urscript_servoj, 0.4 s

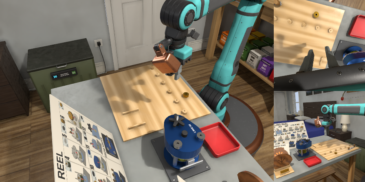R joints -23 -18 109 0 89 -2, 437 160 1036, 0 1 -100, -43 90 1, 32. Camera 750 708 1510, -22 -71 -66, -94 34 -4
servoj([-0.3990, -0.3170, 1.8942, 0.0048, 1.5570, -0.0418])
rq_move(181)

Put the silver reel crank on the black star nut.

servoj([-0.0941, -0.4596, 2.0214, 0.0020, 1.5772, -0.9091])
